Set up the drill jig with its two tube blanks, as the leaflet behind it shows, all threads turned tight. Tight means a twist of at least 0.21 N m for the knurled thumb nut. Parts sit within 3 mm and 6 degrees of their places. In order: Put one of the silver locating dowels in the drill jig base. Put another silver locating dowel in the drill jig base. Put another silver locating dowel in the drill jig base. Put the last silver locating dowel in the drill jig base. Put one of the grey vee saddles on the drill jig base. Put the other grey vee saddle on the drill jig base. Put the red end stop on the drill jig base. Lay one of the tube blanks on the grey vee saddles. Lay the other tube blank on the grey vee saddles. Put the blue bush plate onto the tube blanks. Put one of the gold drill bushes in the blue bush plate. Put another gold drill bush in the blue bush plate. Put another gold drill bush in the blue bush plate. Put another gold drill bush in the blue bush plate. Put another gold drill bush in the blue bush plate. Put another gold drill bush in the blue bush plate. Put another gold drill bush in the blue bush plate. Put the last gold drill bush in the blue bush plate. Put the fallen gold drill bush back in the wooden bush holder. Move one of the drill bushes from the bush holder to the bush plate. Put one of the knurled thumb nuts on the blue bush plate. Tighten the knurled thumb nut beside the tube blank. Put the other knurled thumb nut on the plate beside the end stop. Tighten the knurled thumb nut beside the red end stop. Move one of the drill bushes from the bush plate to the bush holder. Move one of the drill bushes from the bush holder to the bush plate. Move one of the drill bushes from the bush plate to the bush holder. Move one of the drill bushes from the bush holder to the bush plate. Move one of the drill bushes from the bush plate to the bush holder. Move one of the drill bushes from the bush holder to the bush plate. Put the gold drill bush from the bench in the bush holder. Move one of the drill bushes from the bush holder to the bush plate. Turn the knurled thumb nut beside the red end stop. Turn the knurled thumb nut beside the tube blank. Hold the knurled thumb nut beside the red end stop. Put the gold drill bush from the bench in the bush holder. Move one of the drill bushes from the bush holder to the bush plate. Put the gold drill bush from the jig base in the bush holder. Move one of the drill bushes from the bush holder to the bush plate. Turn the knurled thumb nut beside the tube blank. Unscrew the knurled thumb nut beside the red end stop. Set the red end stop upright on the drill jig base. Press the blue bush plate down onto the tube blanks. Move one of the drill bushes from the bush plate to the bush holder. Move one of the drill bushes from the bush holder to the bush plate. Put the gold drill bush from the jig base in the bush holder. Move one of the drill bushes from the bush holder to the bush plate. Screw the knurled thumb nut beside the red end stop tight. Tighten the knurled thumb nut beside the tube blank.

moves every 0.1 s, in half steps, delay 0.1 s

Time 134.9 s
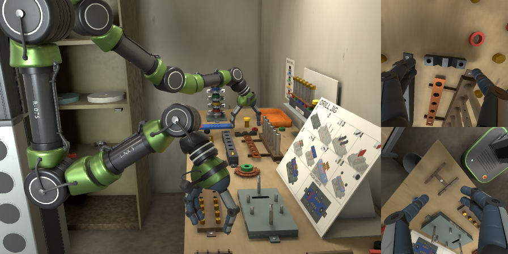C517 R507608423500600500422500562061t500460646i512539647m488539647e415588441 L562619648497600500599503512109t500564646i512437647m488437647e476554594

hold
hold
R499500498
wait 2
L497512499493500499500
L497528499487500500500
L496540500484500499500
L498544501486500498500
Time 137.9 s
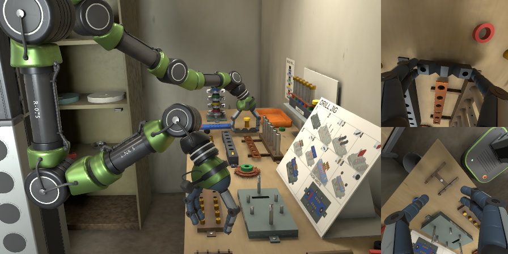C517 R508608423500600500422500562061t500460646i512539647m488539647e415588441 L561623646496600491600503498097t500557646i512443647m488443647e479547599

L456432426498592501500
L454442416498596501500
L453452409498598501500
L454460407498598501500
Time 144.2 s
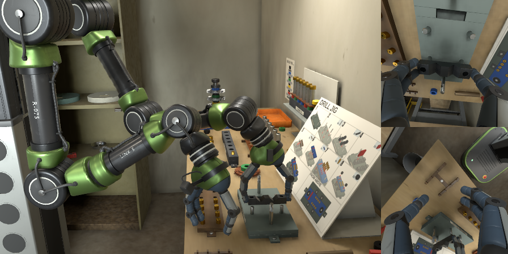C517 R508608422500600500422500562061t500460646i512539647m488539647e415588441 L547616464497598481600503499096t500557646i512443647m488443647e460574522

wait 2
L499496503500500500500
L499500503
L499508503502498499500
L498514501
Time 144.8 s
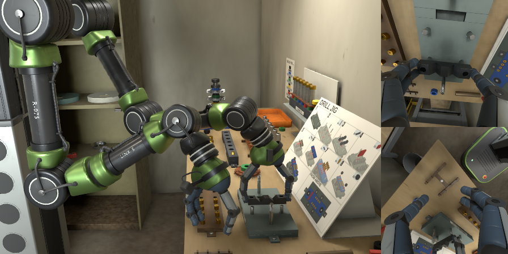C517 R508608422500600500422500562061t500460646i512539647m488539647e415588441 L547616464496598481600503498096t500557646i512443647m488443647e460574522

L499512498
L498506496502500499500
L498500496509500500500t500482501m500513501
L498500496515500499500
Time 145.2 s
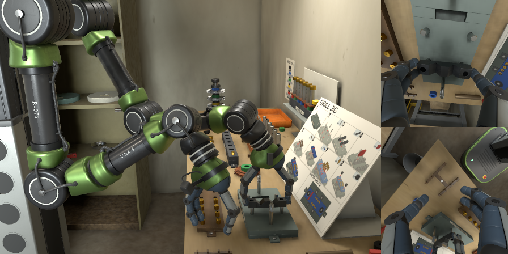C517 R508608422500600500422500562061t500460646i512539647m488539647e415588441 L547618464497598482600503499096t500557646i512443647m488443647e460574522

L496500497518500500500
L497500499515500499500
hold
hold
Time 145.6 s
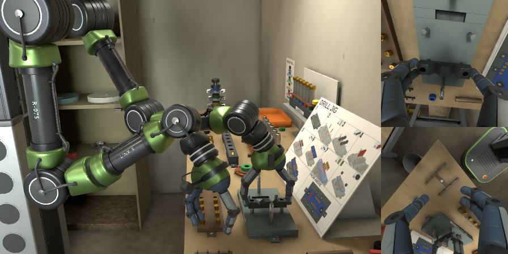C517 R507608422500600500422500562061t500460646i512539647m488539647e415588441 L547618463497599489600503499096t500557646i512443647m488443647e461572519

hold
hold
L497496504495500498500
L498490505490500498500
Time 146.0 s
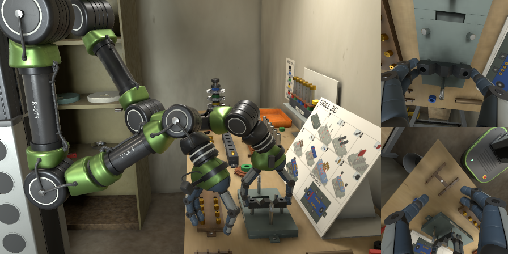C517 R507608422500600500422500562061t500460646i512539647m488539647e415588441 L547618463497600491600503499096t500557646i512443647m488443647e462571519

L497486508484500499500
L497482508482500500500
L499482507
hold
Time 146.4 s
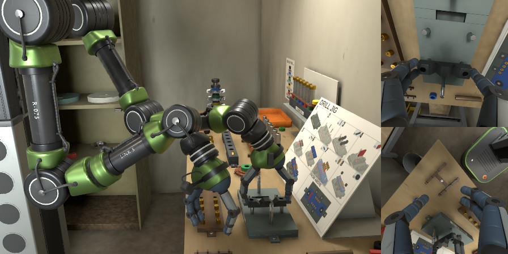C517 R508608422500600500422500562061t500460646i512539647m488539647e415588441 L547617463497599485600503499096t500557646i512443647m488443647e460573521

hold
L498496501497500499500
hold
hold
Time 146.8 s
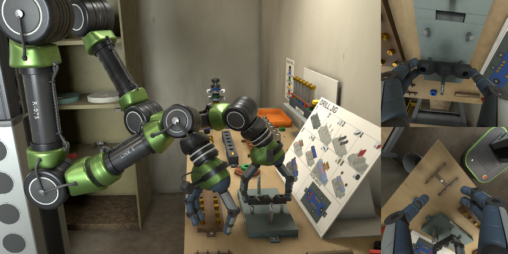C517 R507608422500600500422500562061t500460646i512539647m488539647e415588441 L547616464497598482600503499096t500557646i512443647m488443647e460573522

L498504501
L498512501
L497514499
L498510496502498499500
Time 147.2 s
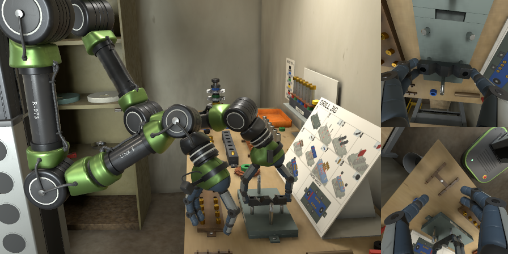C517 R507608422500600500422500562061t500460646i512539647m488539647e415588441 L547617464497598481600503499096t500557646i512443647m488443647e460574522

L498504496506498499500
L498500496513500499500
L496500497517500499500
L497498499517500499500
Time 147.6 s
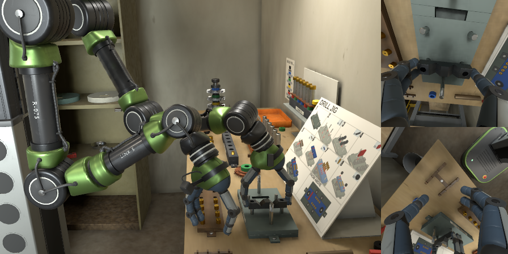C517 R508608422500600500422500562061t500460646i512539647m488539647e415588441 L547618463497599484600503500096t500557646i512443647m488443647e460573521

hold
L498496501507500501500
hold
hold
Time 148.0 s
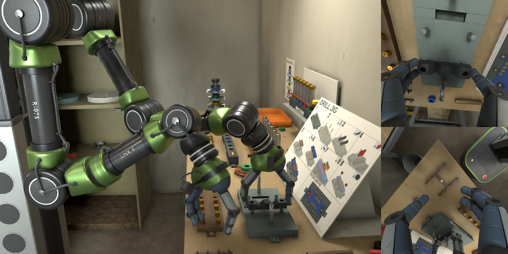C517 R508608422500600500422500562061t500460646i512539647m488539647e415588441 L547619463498600491600502500096t500557646i512443647m488443647e461572519

hold
L498506501
L498514501
L496522502
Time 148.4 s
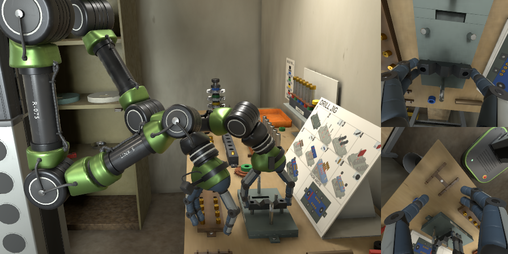C517 R508608422500600500422500562061t500460646i512539647m488539647e415588441 L547619463497600492600503500096t500557646i512443647m488443647e461571518

L497524504
L497518504
hold
hold
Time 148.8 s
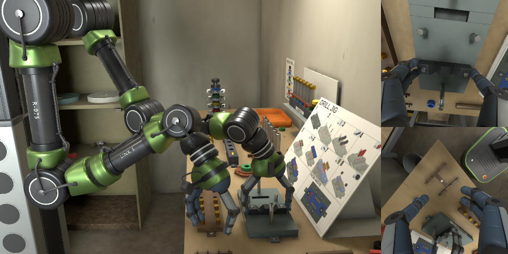C517 R508608422500600500422500562061t500460646i512539647m488539647e415588441 L547623463497600492600503500096t500557646i512443647m488443647e461572519

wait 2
L498498501t500491501i500507501m500506501
Lt500499500i500500501m500500501
Lt500502500i500499500m500499500
Lt500503500i500498500m500498500
Lt500504500i500497500m500497500
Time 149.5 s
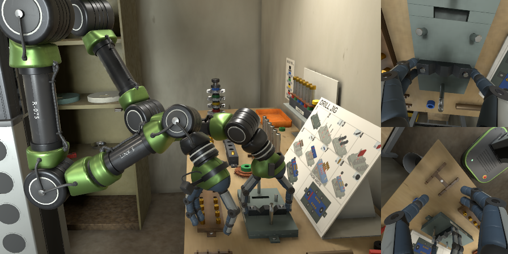C517 R507608422500600500422500562061t500460646i512539647m488539647e415588441 L547623463497600492600503500101t500559646i512441647m488441647e461571519

Lt500507500i500493500m500494500
Li500495500
hold
hold
hold
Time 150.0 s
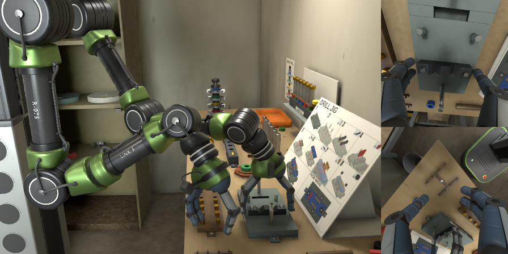C517 R507608422500600500422500562061t500460646i512539647m488539647e415588441 L547623463497600492600503500114t500566646i512435647m488435647e461572519

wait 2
L499486503
L497464504
L493446519499494498500
L486440544502486499500
L476446580502478499500
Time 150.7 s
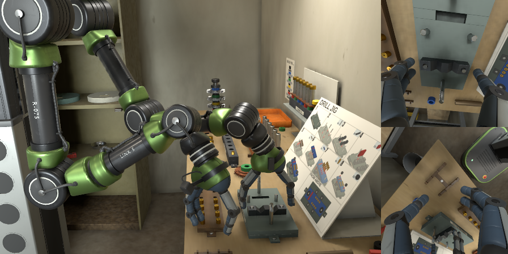C517 R508608422500600500422500562061t500460646i512539647m488539647e415588441 L547618464498600492600503501114t500566646i512435647m488435647e461572519

L467456613502472499500
L461466633503466501500
L458474646503464501500
L457480648503464501500
